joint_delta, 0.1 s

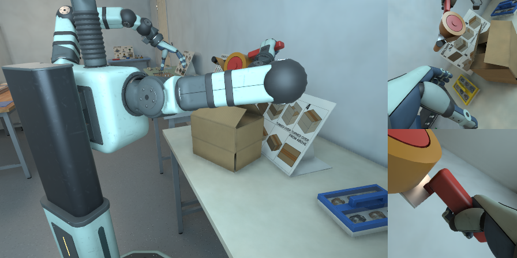R joints 168 79 3 122 -37 33 -121, 561 -371 1207, 95 -22 -23, 29 28 91, 0, tips 30 52 87, 16 27 67, 5 27 62, -7 26 63. L joints 151 30 55 106 32 -29 -48, 471 45 1154, 4 -5 -100, -61 79 -6, 81, tips 13 10 103, 18 -89 104, 3 -89 105, -11 -90 102. Torso joints 705. Base. Camera -372 -603 1282, 77 51 -38, 53 -85 -5

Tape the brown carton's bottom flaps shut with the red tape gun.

R519692642508693428414500t498502498i501509475m500514489r500510475 L480467511481492506514500t500500500i500500500m500500500r500500500 T501 B500500500
